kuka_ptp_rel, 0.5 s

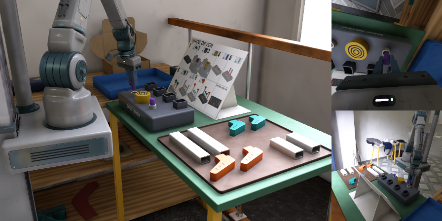R joints -56 28 -3 119 -6 25 33, 347 365 124, 14 7 -99, -44 90 0, 19. Torso joints 548. Base. Camera 37 -1063 560, 28 89 -36, 95 -31 -2

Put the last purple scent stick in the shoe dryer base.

PTP_REL {A1 -0.37, A2 0.54, A3 -0.55, A4 0.32, A5 -0.48, A6 -1.16, A7 0.37}
GRIP(12.9)
